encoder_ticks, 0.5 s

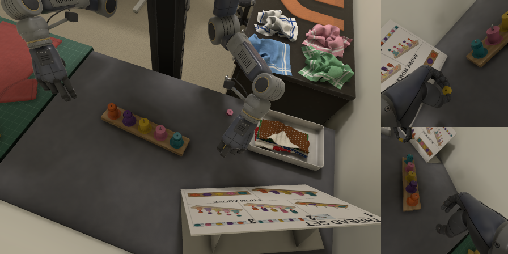R joints 40 2 -23 111 30 -86 -45, 420 -208 147, 3 2 -100, 84 55 4, 39, tips 15 19 125, 24 74 126, 6 73 126, -10 40 66, -22 39 59. L joints 35 12 -8 82 34 -72 -58, 484 304 60, 3 -1 -100, -89 45 -3, 17, tips 14 -29 125, 24 -61 125, 6 -63 125, -10 -42 58, -22 -42 52. Torso joints 717. Base. Camera 819 173 740, -50 1 -87, -14 99 9
2506,2066,1786,3313,2388,1073,1533,39,15,19,125,24,74,126,6,73,126,-10,40,66,-22,39,59,2441,2189,1959,2985,2433,1231,1392,17,14,-29,125,24,-61,125,6,-63,125,-10,-42,58,-22,-42,52,717,0,0,2048

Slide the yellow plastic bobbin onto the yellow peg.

2506,2066,1786,3313,2388,1073,1533,39,15,20,125,23,73,126,6,73,125,-10,40,66,-21,39,59,2386,2141,1926,3128,2380,1193,1523,2,16,-38,123,23,-56,124,6,-60,124,-10,-41,58,-21,-41,52,717,0,0,2048
